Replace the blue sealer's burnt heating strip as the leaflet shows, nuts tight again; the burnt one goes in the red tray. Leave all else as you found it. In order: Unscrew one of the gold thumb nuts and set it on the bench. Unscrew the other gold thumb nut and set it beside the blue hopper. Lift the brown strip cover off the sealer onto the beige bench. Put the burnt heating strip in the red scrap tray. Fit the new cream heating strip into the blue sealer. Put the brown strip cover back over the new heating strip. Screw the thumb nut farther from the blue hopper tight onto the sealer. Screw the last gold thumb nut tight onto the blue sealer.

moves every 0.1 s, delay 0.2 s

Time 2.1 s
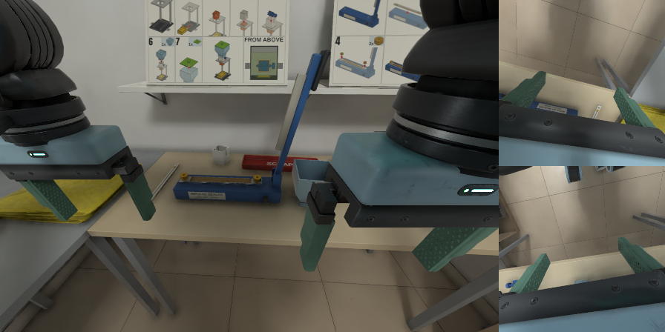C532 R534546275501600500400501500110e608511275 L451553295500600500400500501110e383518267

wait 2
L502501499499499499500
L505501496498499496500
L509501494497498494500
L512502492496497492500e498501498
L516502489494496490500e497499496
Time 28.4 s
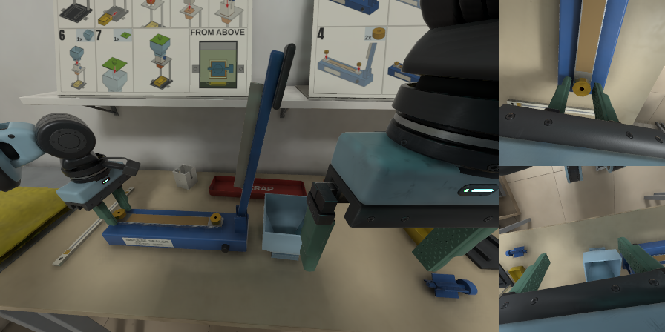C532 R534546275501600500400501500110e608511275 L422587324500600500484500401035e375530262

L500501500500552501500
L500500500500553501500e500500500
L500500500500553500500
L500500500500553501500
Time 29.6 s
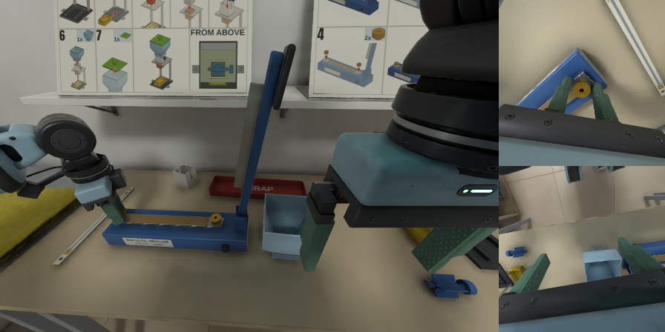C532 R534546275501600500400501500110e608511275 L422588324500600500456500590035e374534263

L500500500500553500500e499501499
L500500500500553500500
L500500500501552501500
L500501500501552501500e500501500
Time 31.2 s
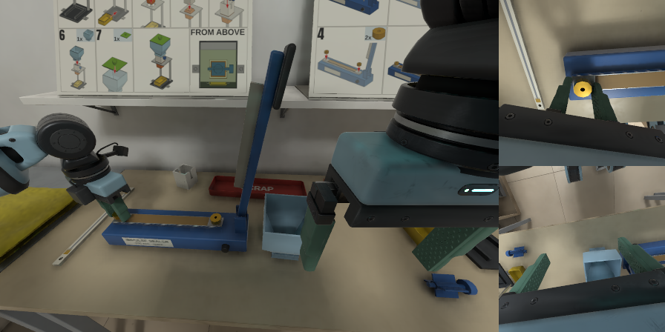C532 R534546275501600500400501500110e608511275 L422588324500600500594500465033e374537263

hold
hold
L499500500500478500500e501496498
L499500500500455500500
L499500500500447500500
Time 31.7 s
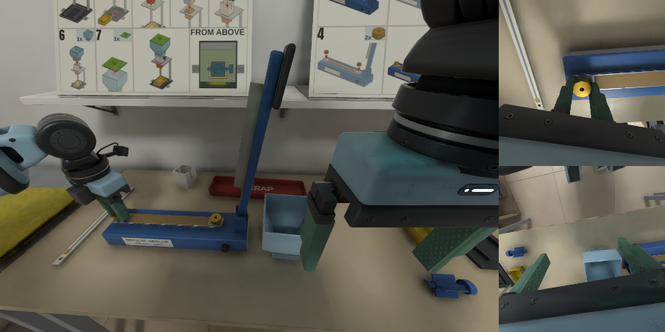C532 R534546275501600500400501500110e608511275 L422588324500600500594500465025e374537263

L499500500500447499500e501497499
L499500500500447499500
L499500500500446499500
L499500500500446499500e500498499
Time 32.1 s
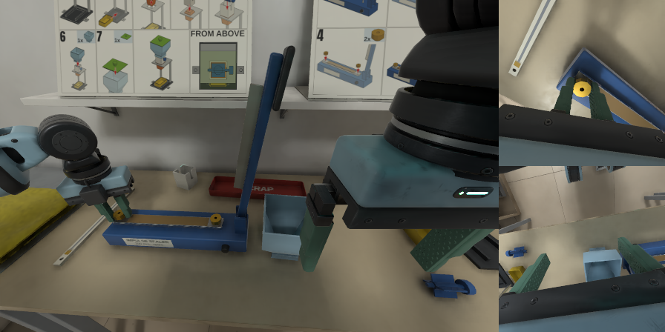C532 R534547275501600500400501500110e608512276 L422588324499600500589500545025e374536263

L498500500500446499500
L498500500500446499500e500497499
L498500500500446499500
L498500500500447499500e499498498
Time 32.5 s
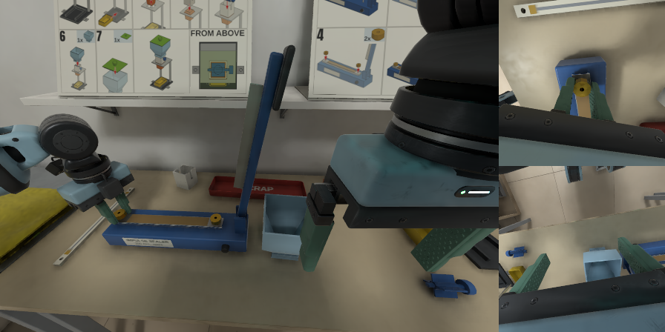C532 R534547275501600500400501500110e608512276 L422588324499600500529500596025e374535264

L498500500500447499500
L498500499500446499500e499495497
L498500499500446499500
L498500499500447499500
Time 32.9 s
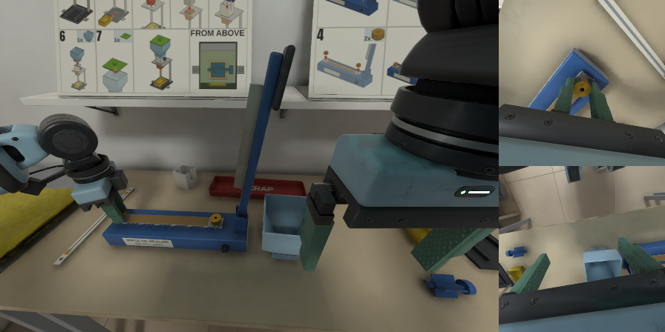C532 R534547275501600500400501500110e608512276 L422588324500600500460500592025e375534263

L498500499499446499500
L499500499499446499500e500497499
L499500499499446499500
L499500499499447499500e500497499
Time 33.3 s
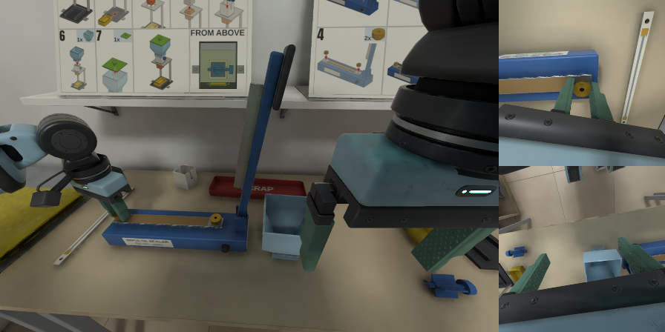C532 R534547275501600500400501500110e608511275 L422588324500600500406500534025e375533263

L499500499500447499500
L499500499500446499500e500495498
L499500499500446498500
L499500499500447498500
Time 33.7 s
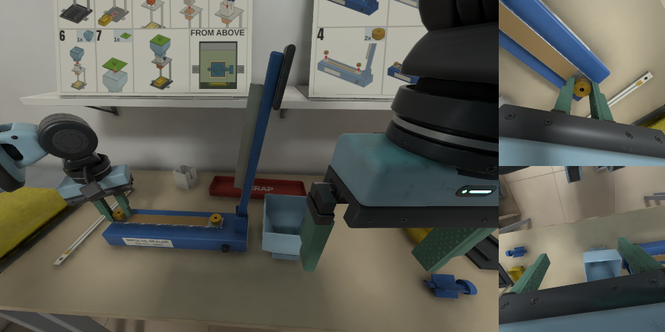C532 R534547275501600500400501500110e608511275 L422588324499600500415499447025e375531263

L499500499500447499500e500497499
L499500499500446499500
L500500500500446499500
L500500500500447499500e500495498
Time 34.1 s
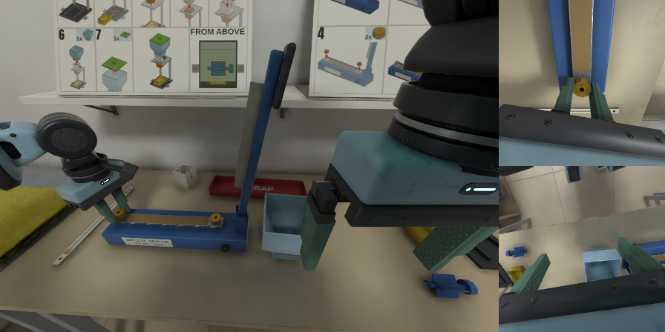C532 R534546275501600500400501500110e608511275 L422587324499600500480500402025e375530263

L499500500500451499500
L499500500500469499500
L499500500501493500510
L499500500501521500500
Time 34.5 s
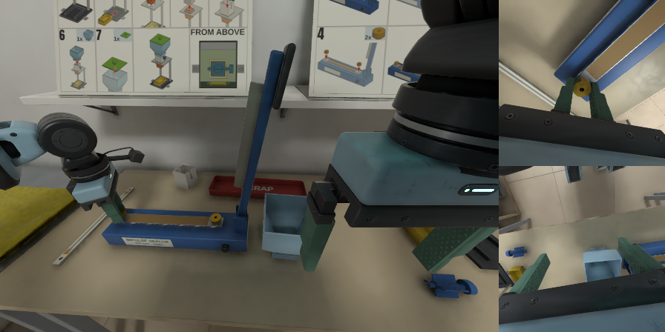C532 R534546275501600500400501500110e608511275 L422587324500600500547500411025e376528263

L500500500500542500500e499503500
L501500500500551500500
L501500500500553501500e500503501
L500500500500553501500
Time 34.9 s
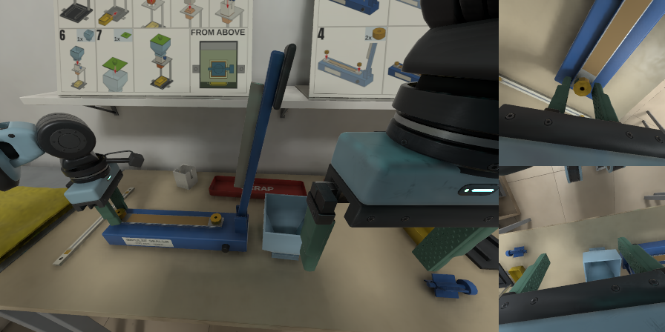C532 R534546275501600500400501500110e608511275 L422587324500600500515500401035e375529262

L500499500500553501500e499501499
L499500500500553500500
L500500500500553500500
L500501500500552501500e500500500
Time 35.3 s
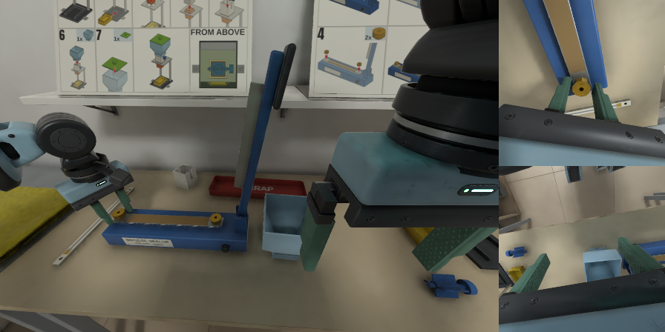C532 R534546275501600500400501500110e608511275 L422587324500600500438500421035e375530263

L500500500500552501500
L500499500500553501500
L500500500500553500500
L500501500500552500500e499501499
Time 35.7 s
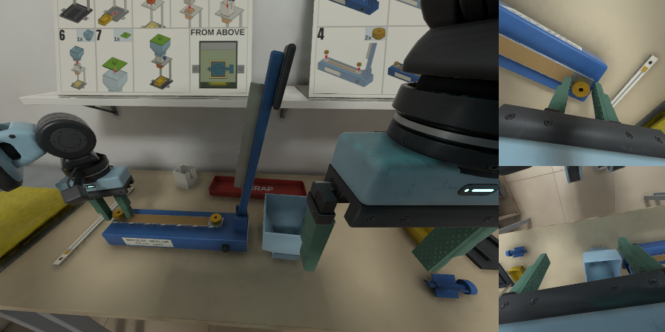C532 R534546275501600500400501500110e608511275 L422587324500600500401500490035e375531263

L500500500501552501500
L500500500501553501500
L500501500500553501500e500501500
L500500500500553501500
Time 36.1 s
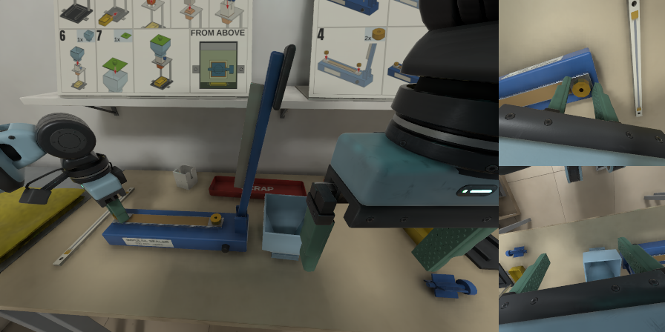C532 R534547275501600500400501500110e608511276 L422587324500600500424500565035e375533263

L500499500500553501500
L500500500500552501500e499501499
L500500500500552500500
L500500500500553500500
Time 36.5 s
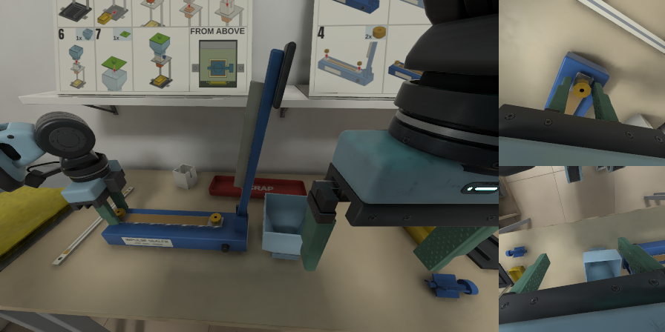C532 R534546275501600500400501500110e608511275 L422587323500600500495500600035e374534263

L500501500501553501500e499502499
L500500500501552501500
L500499500500552501500
L500500500500553501500e500503501
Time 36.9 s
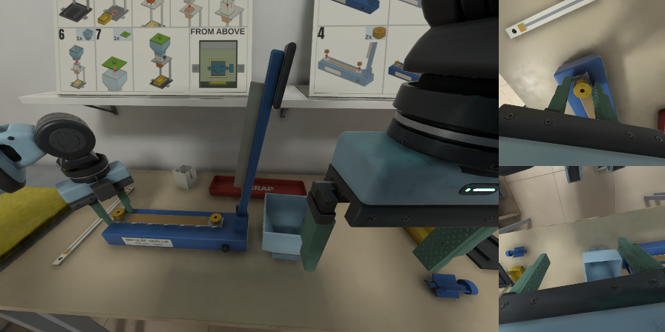C532 R534546275501600500400501500110e608511275 L422587324500600500568500573035e374534263

L500500500500553500500
L500501500500553500500e500500499
L500501500500549500500
L500499500501530500500
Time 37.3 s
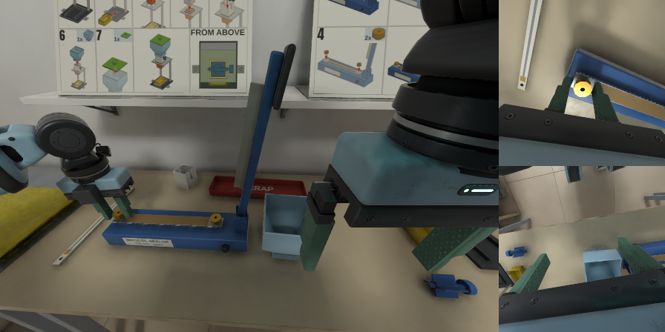C532 R534546275501600500400501500110e608511275 L422587324500600500599500511035e374536263

L500500500500510500500
hold
L500500500500500500465
L500500500
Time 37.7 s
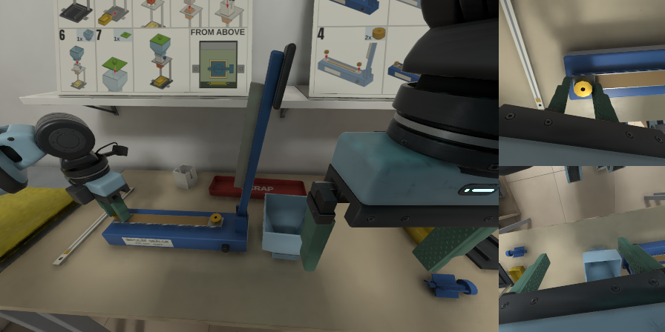C532 R534546275501600500400501500110e608511275 L422587324500600500593500465035e374536263

hold
hold
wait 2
L499500500500477500500
L499500500500455500500e501498500
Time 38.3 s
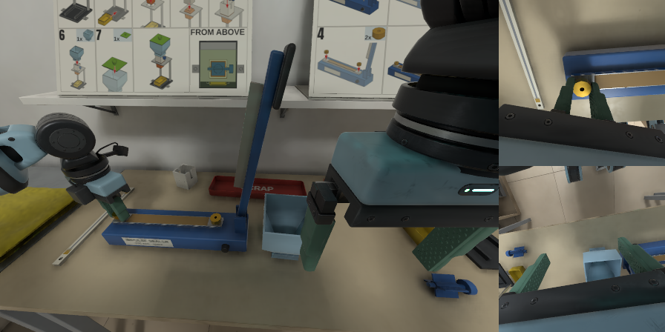C532 R534546275501600500400501500110e608511275 L422587323500600500593500464025e374536263

L499500500500448500500
L499500500500447500500e501497500
L499499500500447499500
L499499500500447499500e500497499
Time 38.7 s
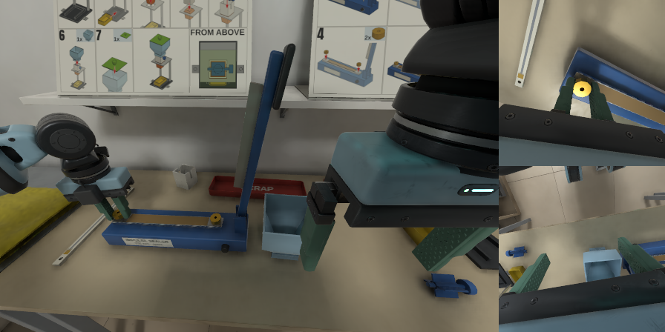C532 R534546275501600500400501500110e608511275 L422587323500600500596500526025e374536263

L498499500500446499500
L498499500500446499500e500497499
L498499500500447499500
L498499500500447499500e500497499
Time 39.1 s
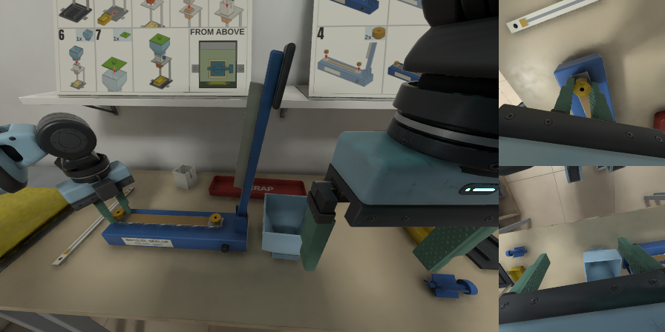C532 R534546275501600500400501500110e608511275 L422587323499600500548500588025e374535263

L498499500500446499500
L498499500500446499500e499495497
L498499499500447499500
L498499499500447499500
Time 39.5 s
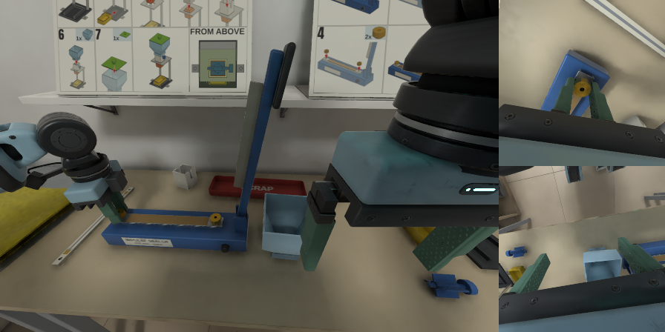C532 R534546275501600500400501500110e608511275 L422587324500600500470500595025e375533263

L498499499499447499500
L498499499499446499500e500497499
L498498499499446499500
L499498499499447499500e500494498
